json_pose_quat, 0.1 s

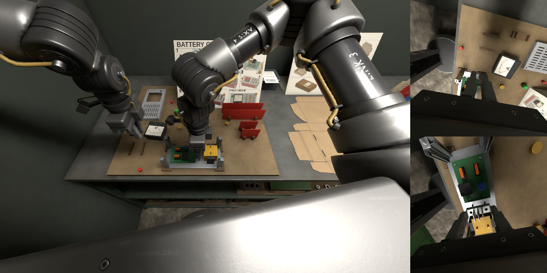R 385 -42 91, -1 0 -100, 98 -19 -1, 55. L 438 151 166, 0 0 -100, 98 -20 0, 13. Base. Head -11 55. Camera 122 -14 543, 56 -11 -82, -19 -98 0
{"right": {"position": [0.385, -0.042, 0.091], "rotation": [0.001, -0.772, -0.635, 0.002], "gripper": 0.055}, "left": {"position": [0.438, 0.151, 0.166], "rotation": [0.001, 0.775, 0.632, 0.000], "gripper": 0.013}, "base": [0.000, 0.000, 0.000], "head": [-0.192, 0.960]}

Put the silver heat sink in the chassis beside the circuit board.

{"right": {"position": [0.385, -0.042, 0.084], "rotation": [0.001, -0.772, -0.636, 0.000], "gripper": 0.045}, "left": {"position": [0.437, 0.150, 0.166], "gripper": 0.012}}
